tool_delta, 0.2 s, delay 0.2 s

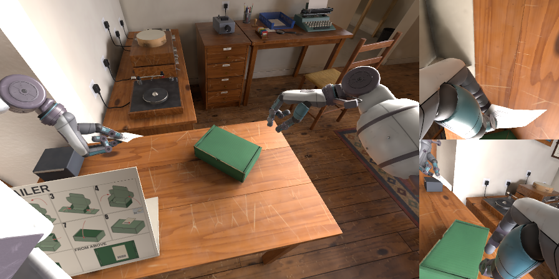R 234 456 474, -39 91 -15, -76 -22 61, 3, tips 22 42 153, 24 75 155, 9 55 93. L -313 469 418, 72 50 49, 5 -73 68, 0, tips 21 -50 152, 25 -66 154, 9 -56 79. Base. Head 29 48. Camera 1437, 0 75 66, 100 0 0

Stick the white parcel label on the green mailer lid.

R500500499500500500499t500500500i500500500m500500500 L435513582505490502500t504494499i500505498m500500500 B500500500 E499499
